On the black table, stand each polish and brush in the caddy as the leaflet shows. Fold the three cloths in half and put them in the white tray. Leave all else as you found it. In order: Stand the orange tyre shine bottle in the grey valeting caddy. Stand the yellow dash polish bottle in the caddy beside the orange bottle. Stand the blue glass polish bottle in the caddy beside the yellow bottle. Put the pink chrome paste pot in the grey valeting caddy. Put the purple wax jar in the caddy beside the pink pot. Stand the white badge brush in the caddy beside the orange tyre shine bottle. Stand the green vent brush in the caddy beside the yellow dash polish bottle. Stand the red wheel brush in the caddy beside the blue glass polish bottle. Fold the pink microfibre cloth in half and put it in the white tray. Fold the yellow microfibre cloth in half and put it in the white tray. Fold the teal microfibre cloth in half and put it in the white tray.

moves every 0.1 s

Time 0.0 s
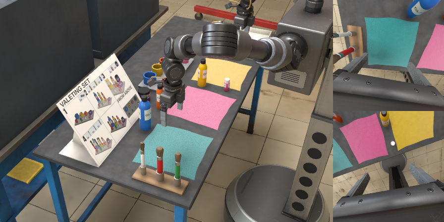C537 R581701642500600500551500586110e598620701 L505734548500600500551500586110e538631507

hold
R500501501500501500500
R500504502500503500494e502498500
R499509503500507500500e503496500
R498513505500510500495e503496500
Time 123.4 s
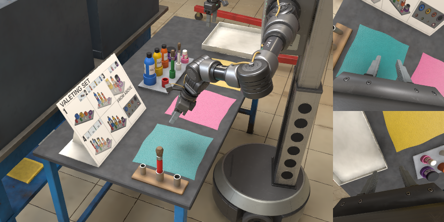C537 R561732755500600500447500415059e590641803 L506748560459591508517500598043e570664508

L501503449500485500500
L501503450500485500500
L501503452500484501500
L500504452500485500500
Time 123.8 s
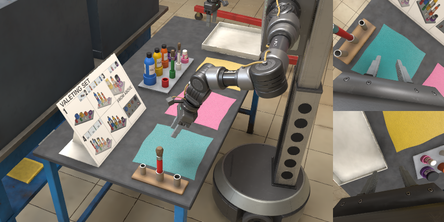C537 R561732755500600500447500415059e590641803 L506749540458591499497499600043e579661504

L499505451499487500504
L497505450499487500500
L496507451500486500500
L492507452500486500500
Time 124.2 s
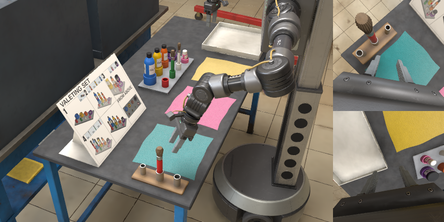C537 R561732755500600500447500415059e590641803 L505751521459591491478500598047e583659503

L487508457500487500500
L478508468500492500500
L471508478
L473506488
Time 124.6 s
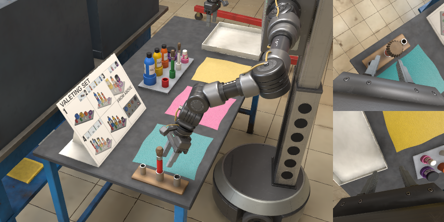C537 R561732755500600500447500415059e590641803 L498754507460591487467499594047e579662504

L481503493
L491501497
hold
hold
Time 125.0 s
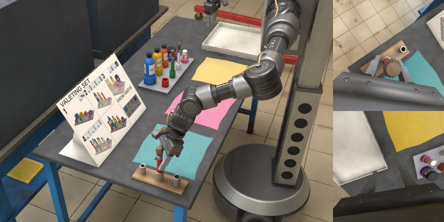C537 R561732755500600500447500415059e590641803 L493755505460591486467500594047e575664506

hold
L500500500
L500500500500500500495
hold
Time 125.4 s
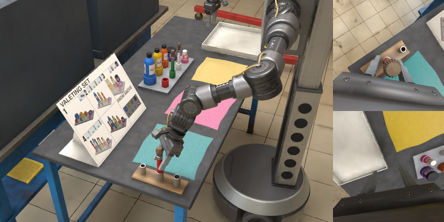C537 R561732755500600500447500415059e590641803 L493755505460591486467500594042e575664506

hold
L500500500500500500495
hold
L500500500500500500495
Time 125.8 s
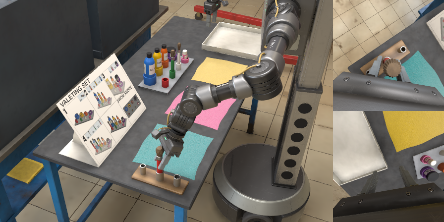C537 R561732755500600500447500415059e590641803 L493755505460591486467500594032e575664506

hold
L500499500500500500495
hold
L500500500500500500495
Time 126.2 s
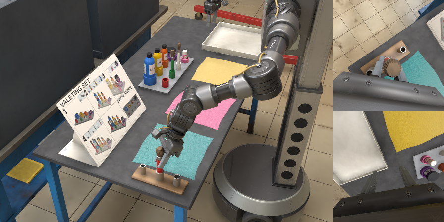C537 R561732755500600500447500415059e590641803 L493755505460591486467500594022e575664506

hold
L500500501500500500495
hold
L500500500
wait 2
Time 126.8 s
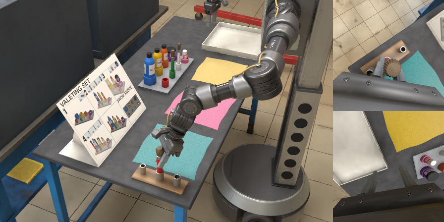C537 R561732755500600500447500415059e590641803 L493755505460591486467500594022e575664506

L500494500
L500486500
L500473500
L500464501
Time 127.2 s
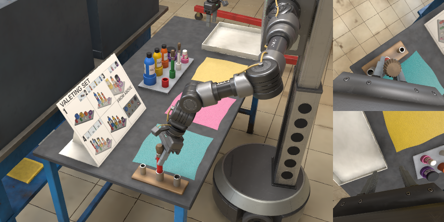C537 R561732755500600500447500415059e590641803 L493750505460591486467500594022e576662505

L500461508500502500500
L500466517500506500500
L499478532500511500500
L499490543500515500500
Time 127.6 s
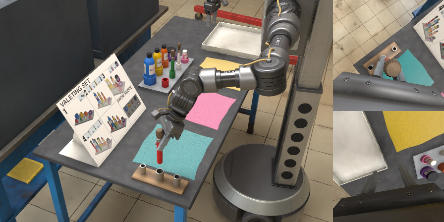C537 R561732755500600500447500415059e590641803 L493737511459591489474500597022e578659504

L499497551500517500500
L499499552500518500500
L499499553500518500500
L500498554500517500500
